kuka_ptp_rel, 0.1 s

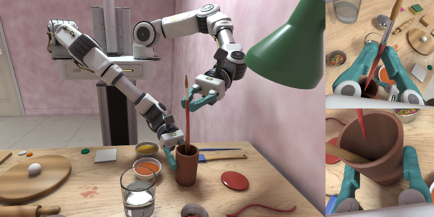R joints -29 98 44 55 21 -47 124, 519 276 57, 82 37 -44, 42 -91 0, 60. L joints 72 74 59 89 17 42 -104, 557 272 242, 53 -75 -38, -79 -60 9, 6. Torso joints 714. Camera 956 170 380, -93 9 -35, 9 100 1

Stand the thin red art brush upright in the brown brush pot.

R: GRIP(50.3)
L: PTP_REL {A1 -0.53, A2 1.21, A3 -0.84, A4 -0.70, A5 -0.60, A6 -0.40, A7 -0.78}
L: GRIP(4.3)
